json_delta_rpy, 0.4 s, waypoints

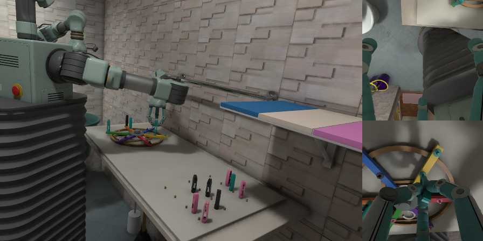R 466 -334 937, -5 -2 -100, -91 -42 5, 7, tips 0 -7 145, 12 7 145, -12 7 146. L 326 53 1166, 0 0 -100, 0 -100 0, 142, tips 0 82 147, 71 -41 147, -71 -41 147. Base. Camera -642 -867 1279, 91 33 -25, 36 -93 10

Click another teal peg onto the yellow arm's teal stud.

{"right": {"position": {"x": 1.0, "y": 0.7, "z": -12.0}, "rotation": {"roll": -0.1, "pitch": 0.4, "yaw": 0.2}, "grip": 0.00, "thumb": {"thumb_x": 0.0, "thumb_y": 11.1, "thumb_z": -6.1}, "index": {"index_x": -20.9, "index_y": -9.0, "index_z": -13.0}, "middle": {"middle_x": 20.0, "middle_y": -8.3, "middle_z": -11.3}}, "left": {"position": {"x": 0.3, "y": 0.3, "z": -0.1}, "rotation": {"roll": -0.1, "pitch": 0.0, "yaw": 0.0}}, "base": {"forward": -0.1, "left": 0.0, "turn_left": 0.0}}
